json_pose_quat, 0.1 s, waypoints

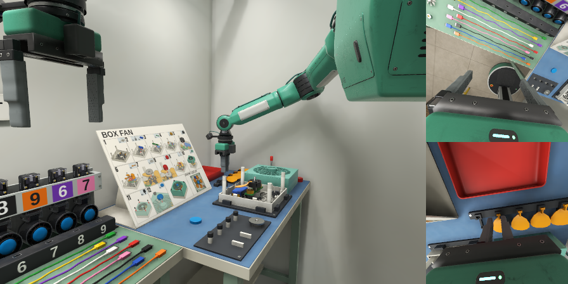R 513 -601 61, -1 0 -100, -19 -98 0, 18. L 530 228 322, 0 0 -100, 0 -100 0, 110. Base. Camera 228 511 336, 29 -95 -13, -96 -30 1
{"right": {"position": [0.513, -0.601, 0.061], "rotation": [0.002, -0.996, 0.094, 0.003], "gripper": 0.018}, "left": {"position": [0.530, 0.228, 0.322], "rotation": [0.001, -1.000, 0.000, 0.001], "gripper": 0.110}, "base": [0.000, 0.000, 0.000]}

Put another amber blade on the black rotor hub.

{"right": {"position": [0.516, -0.606, 0.055], "rotation": [-0.002, -0.995, 0.097, 0.001]}, "left": {"position": [0.529, 0.229, 0.322], "rotation": [0.000, -1.000, 0.000, 0.000]}}
